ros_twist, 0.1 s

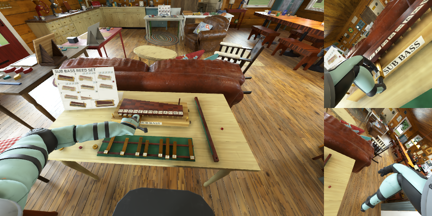R 451 -454 1309, 0 0 -100, 88 -48 0, 81, tips 13 -10 103, 18 89 104, 3 90 105. L 517 181 855, 18 3 -98, -98 -10 -18, 6, tips 14 -25 90, 15 -50 92, 6 -37 53. Base. Camera 103 4 1449, 69 4 -73, 6 -100 0

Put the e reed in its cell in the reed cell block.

right_twist: {linear: {x: 0.000, y: 0.000, z: 0.000}, angular: {x: 0.00, y: 0.00, z: 0.00}}
right_gripper: {position: 0.081}
right_thumb: {thumb_x: 0.000, thumb_y: 0.000, thumb_z: 0.000}
right_index: {index_x: 0.000, index_y: 0.000, index_z: 0.000}
right_middle: {middle_x: 0.000, middle_y: 0.000, middle_z: 0.000}
left_twist: {linear: {x: 0.061, y: 0.001, z: 0.001}, angular: {x: 0.00, y: 0.00, z: 0.00}}
left_gripper: {position: 0.000}
left_thumb: {thumb_x: -0.006, thumb_y: 0.031, thumb_z: 0.008}
left_index: {index_x: -0.006, index_y: -0.029, index_z: 0.008}
left_middle: {middle_x: 0.000, middle_y: 0.000, middle_z: 0.000}
cmd_vel: {linear: {x: 0.000, y: 0.000}, angular: {z: 0.00}}
